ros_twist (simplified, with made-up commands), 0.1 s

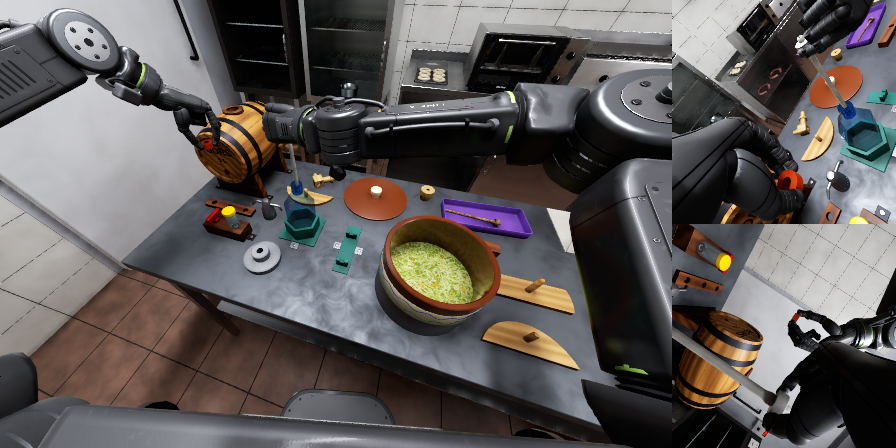R 583 135 337, 96 15 -23, -17 98 -5, 10, tips 13 23 104, 13 53 105, 5 37 53, -8 36 47, -18 35 43. L 563 305 303, 0 0 -100, -77 63 0, 16, tips 12 -23 104, 20 -50 106, 5 -52 106, -9 -36 47, -18 -36 43. Base. Head 3 49. Camera 132 6 548, 66 4 -75, 6 -100 0

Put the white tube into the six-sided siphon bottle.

right_twist: {linear: {x: -0.001, y: 0.000, z: -0.118}, angular: {x: 0.00, y: 0.00, z: 0.00}}
right_gripper: {position: 0.000}
right_thumb: {thumb_x: 0.000, thumb_y: 0.000, thumb_z: 0.000}
right_index: {index_x: 0.000, index_y: 0.000, index_z: 0.000}
right_middle: {middle_x: 0.000, middle_y: 0.000, middle_z: 0.000}
right_ring: {ring_x: 0.000, ring_y: 0.000, ring_z: 0.000}
right_little: {little_x: 0.000, little_y: 0.000, little_z: 0.000}
left_twist: {linear: {x: 0.000, y: 0.000, z: 0.000}, angular: {x: 0.00, y: 0.00, z: 0.00}}
left_gripper: {position: 0.001}
left_thumb: {thumb_x: 0.000, thumb_y: 0.000, thumb_z: 0.000}
left_index: {index_x: 0.000, index_y: 0.000, index_z: 0.000}
left_middle: {middle_x: 0.000, middle_y: 0.000, middle_z: 0.000}
left_ring: {ring_x: 0.000, ring_y: 0.000, ring_z: 0.000}
left_little: {little_x: 0.000, little_y: 0.000, little_z: 0.000}
cmd_vel: {linear: {x: 0.000, y: 0.000}, angular: {z: 0.00}}
head: {pan: 0.00, tilt: 0.00}
